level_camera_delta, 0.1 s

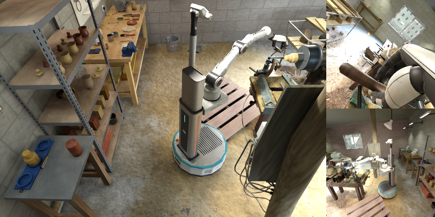R 1126 1114 1842, 34 94 -6, 94 -33 10, 26, tips 21 38 177, 30 86 178, 6 85 177, -18 81 172, -39 84 155. Base. Camera 1387, -4 72 69, 100 5 0

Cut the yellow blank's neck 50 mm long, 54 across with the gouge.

R502500495499500500485t492527492i499484494m500492496r501497499 B500500500
